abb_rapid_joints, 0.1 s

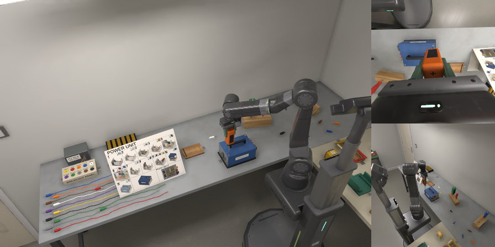R joints -55 14 92 0 74 51, 337 282 289, 0 0 -100, -7 100 0, 42. Torso joints 502. Base. Camera -732 833 1470, 71 -20 -67, -33 -94 -8
MoveAbsJ [-55.0,14.1,92.2,0.0,73.5,50.8], vmax, fine, tool0;
g_MoveTo 41.7;
Set_torso [502.5];
Set_base [0.0,0.0,0.0];

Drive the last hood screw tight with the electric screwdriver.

MoveAbsJ [-55.0,13.7,91.4,0.0,74.7,50.8], vmax, fine, tool0;
g_MoveTo 31.6;
Set_base [0.0,0.2,0.0];
